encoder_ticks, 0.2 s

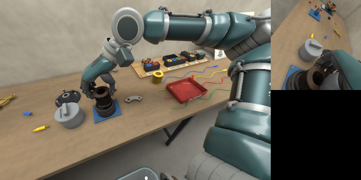R joints 128 47 -100 120 127 -56 -9, 382 3 106, 0 0 -100, 18 98 0, 49, tips 15 17 124, 21 81 125, 4 81 125, -13 75 121, -28 77 109. Torso joints 448. Base. Head -20 45. Camera 129 -30 352, 66 -24 -71, -34 -94 0
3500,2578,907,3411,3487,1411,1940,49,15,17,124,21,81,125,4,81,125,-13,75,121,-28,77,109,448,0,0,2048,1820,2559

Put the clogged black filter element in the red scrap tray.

3545,2640,905,3419,3500,1367,1967,35,16,31,122,21,73,124,4,76,124,-13,74,121,-28,77,109,448,0,0,2048,1821,2559
